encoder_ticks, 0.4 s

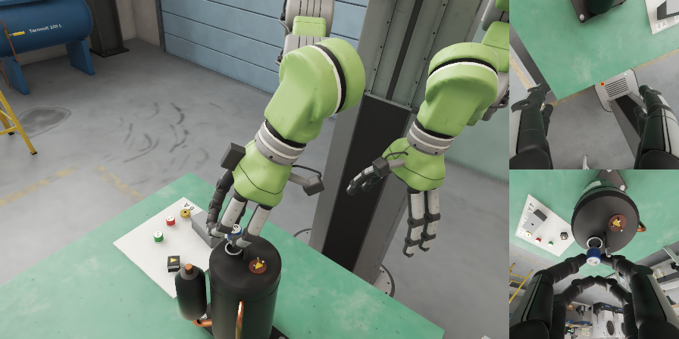R joints -34 19 46 48 25 -135 30, 584 21 278, 30 -30 -91, 70 72 0, 16, tips 19 -17 146, 18 16 146, -18 6 142, -18 -6 142. L joints 1 -55 77 97 68 -151 130, 342 180 236, 7 -9 -99, -41 -91 5, 126, tips 18 74 147, 18 -74 147, -18 -74 147, -18 74 147. Torso joints 779. Base. Camera 835 269 659, -62 -49 -61, -65 76 5
1657,2265,2573,2596,2332,508,2393,16,19,-17,146,18,16,146,-18,6,142,-18,-6,142,2055,1419,2919,3147,2820,333,3530,126,18,74,147,18,-74,147,-18,-74,147,-18,74,147,779,0,0,2048

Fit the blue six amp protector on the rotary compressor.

1657,2258,2551,2604,2304,550,2376,1,19,-5,141,18,0,139,-18,0,140,-18,0,140,2055,1415,2925,3145,2816,337,3526,126,18,74,147,18,-74,147,-18,-74,147,-18,74,147,779,0,0,2048
